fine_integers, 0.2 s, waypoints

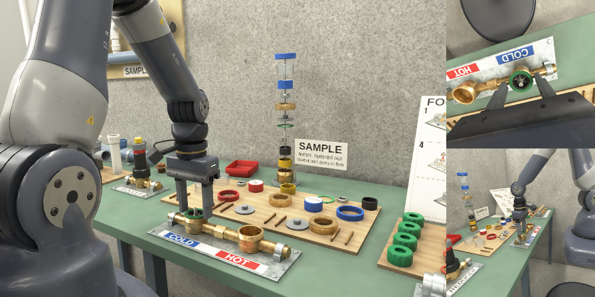R 396 63 55, -1 -1 -100, 1 100 -1, 59. Base. Camera -89 -372 340, 79 57 -23, 58 -81 -4
39604,6294,5483,-123,-31349,81,5885,0,0,0

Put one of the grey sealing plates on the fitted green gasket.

39760,6252,5615,-122,-31366,78,5885,0,1,0
